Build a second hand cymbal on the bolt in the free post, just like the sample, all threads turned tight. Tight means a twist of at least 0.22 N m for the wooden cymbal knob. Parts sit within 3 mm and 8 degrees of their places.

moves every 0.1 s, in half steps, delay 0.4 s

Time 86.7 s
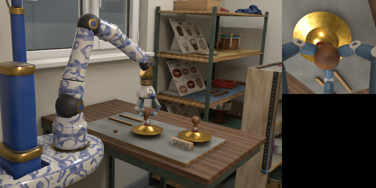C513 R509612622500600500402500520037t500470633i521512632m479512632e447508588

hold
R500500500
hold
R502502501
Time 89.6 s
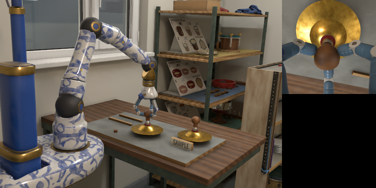C513 R512615627500600500450500586036t500470632i522511632m479511632e448512597

R501500498498616499500
R501500498501616498500e479520537
R501500498501614498500
R498500499500612500500
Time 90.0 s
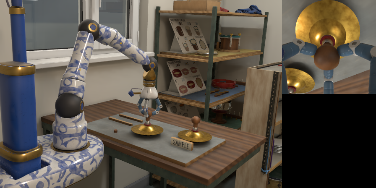C513 R512615628500600500533500595036t500470632i521511632m479511632e445514604

R499502497500614500500e481528542
R499502497500614500500
R498500499498614499500
R498500499498614499500e481538542
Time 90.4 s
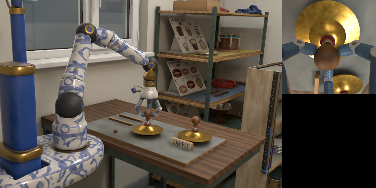C513 R513615627500600500594500535036t500470632i521511632m479511632e441519611

R497502498501616498500
R497502498501616498500
R498502499500612500500e486546541
R497502501498614499500
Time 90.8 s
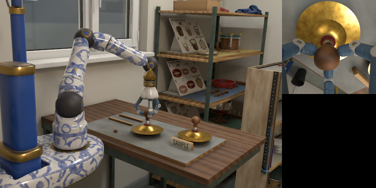C513 R513615626500600499587500451036t500470632i521511632m479511632e437525620

R497502501498614499500
R497500501500616500500
R499502502500616500500e497546530
R499502502500612500500t500505498i495496498m504496499
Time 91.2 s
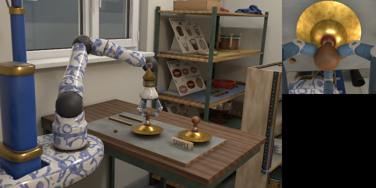C513 R512615626500600500518500402036t500470632i521511632m479511632e433534629

R499502502500596500500t500502499i498499499m501499499
R500502500500568500500t500500501i501500500m499500500e500530516
R500502500500512500500t500499501i501500500m499501500
R500500500499456502500t500498503i501501500m498501500
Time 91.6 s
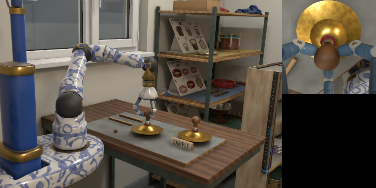C513 R511615626500600500436500423036t500470632i521511632m479511632e432544635

R501500498499416502500t500497504i501501500
R504498498500394500500t500498503i502501500m498501500e501460478
R503498499500388500500t500501500i502501499
R503500499500386500500t500502497i501500499
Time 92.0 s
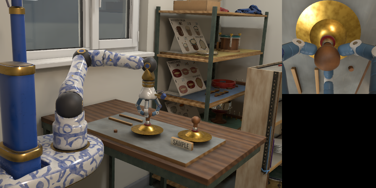C513 R511615627500600500409500459039t500470633i523512632m478512632e431549638

R503500499502386501500t500503496e508458470
R503498499502386501500t500501498i503502502m496503501
R502498501500388500500t500499500i503503502
R502498501500386500500t500498501m496503501e512460463
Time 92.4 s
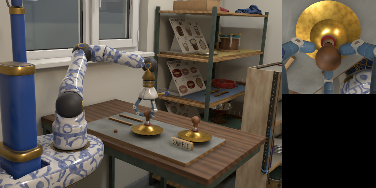C513 R512616626500600499460499408043t500467636i525513632m476513632e432541634

R502498501500386500500
R503498502500386500500
R502498501500386500500t500499500e517468461
R502500501500388500500
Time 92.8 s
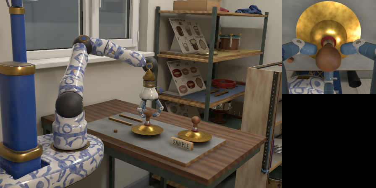C513 R512616626500600500544500410046t500469633i527515633m473515633e434531626

R501500503499388502500
R501498503499386502500e521474463
R498498503502386501500
R496500502502386501500
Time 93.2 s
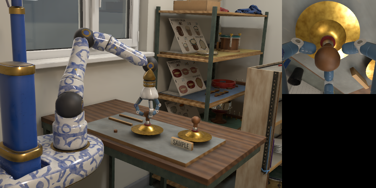C513 R513615627500600500597500476049t500468634i528516634m471516633e438523617

R498500499499388502500e515486469
R499498502499386502500
R498500503500388500500
R498500499500388500500
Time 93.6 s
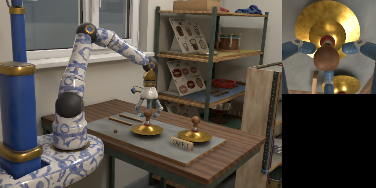C513 R512615627500600500581500558050t500467633i528516634m471516633e442517609

R497498498500386500500e513490477
R498498499500386500500t500503499i498499499m503499499
R498500499499386502500t500505499i496498499m505498499
R498500499499392502500
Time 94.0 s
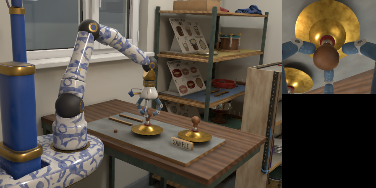C513 R512616628500600500509500600050t500467633i528516634m471516633e446514602

R498498499500406500500t500498501i495497500m505497500
R498498499500428500500i495497500m504497500
R500500500500460500500m504497500
Rt500499500i500500499m504497500
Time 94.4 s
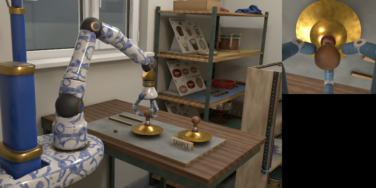C513 R512616627500600499430500571045t500469633i526515633m474515633e449512596

R500500500500498500500i501500499m505497500
Rt500502499i497498498m502499499
Rt500505498i492496497m505498497
Rt500507497i489494495m507496495
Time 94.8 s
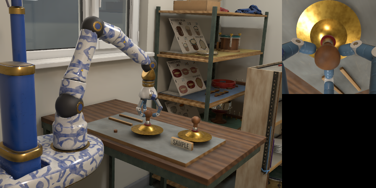C513 R511615627500600499404500526040t500468634i522513633m478513633e451511593

R501498498500516500500m508495494
R501498498502544501500t500504498i492495496m507496496e492502509
R503498499503572499500
R502498501501596498500t500505498
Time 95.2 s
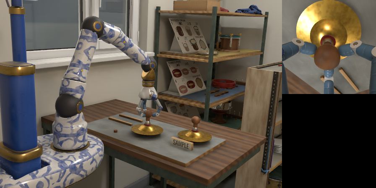C513 R511616627500600499403500524036t500469633i522513632m481511633e451511593

R502498501500610500500t500506497i491495495m508496495
R502498501500614500500e488508525
R503498499500614500500
R503498499500612500500
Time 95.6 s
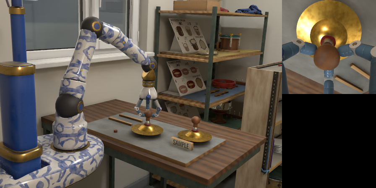C513 R512616627500600500420500560035t500470633i521512632m481511632e449511595

R503498499500614500500e483514530
R501498498500612500500
R500498500500614500500
R501498498500612500500e483516534
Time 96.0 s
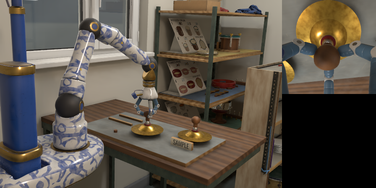C513 R512616627500600500493500600035t500470633i521512632m481511632e447513600

R501498498500614500500
R501498498500614500500e480524539
R499498497500612500500
R499498497500614500500
